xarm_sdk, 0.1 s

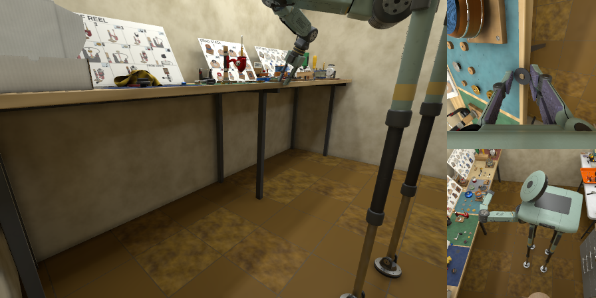R 747 -149 791, 46 9 -88, -87 -16 -47, 33. Base. Camera -111 862 802, 78 -55 -30, -58 -82 -2
arm.set_servo_cartesian([747.5, -149.3, 790.8, -151.9, -0.1, -79.3])
arm.set_gripper_position(231)
base.move(0.0, 0.0, 0.0)

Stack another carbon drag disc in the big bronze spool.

arm.set_servo_cartesian([749.4, -148.7, 787.8, -151.9, 0.0, -79.3])
base.move(0.1, 0.0, 0.0)
